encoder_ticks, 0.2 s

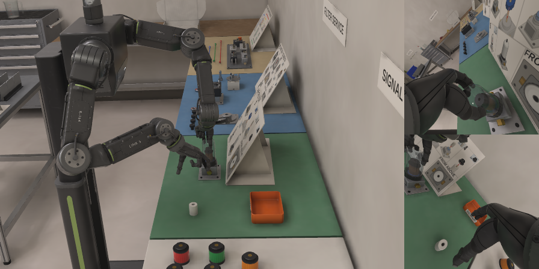R joints -16 38 -14 130 19 -65 21, 371 -209 182, 0 0 -100, 97 26 0, 81, tips 13 -11 103, 20 89 104, 5 90 105, -8 34 56, -18 33 50. L joints 83 -1 -136 79 -85 81 5, 418 84 135, 0 0 -100, 25 -97 0, 46, tips 15 -9 105, 20 -67 105, 4 -67 105, -8 -34 48, -18 -34 43. Torso joints 919. Base. Camera 481 -1682 1002, -4 91 -42, 100 3 -5
1864,2484,1884,3528,2260,1313,2283,81,13,-11,103,20,89,104,5,90,105,-8,34,56,-18,33,50,2995,2039,503,2951,1083,2965,2104,46,15,-9,105,20,-67,105,4,-67,105,-8,-34,48,-18,-34,43,919,0,0,2048

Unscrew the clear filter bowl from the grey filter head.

1863,2483,1883,3527,2259,1316,2283,81,13,-10,103,20,89,104,5,90,105,-9,34,56,-17,33,50,2962,2066,541,2818,1283,2974,2261,30,16,-41,97,19,-53,103,5,-53,101,-9,-35,47,-18,-35,43,920,0,0,2048
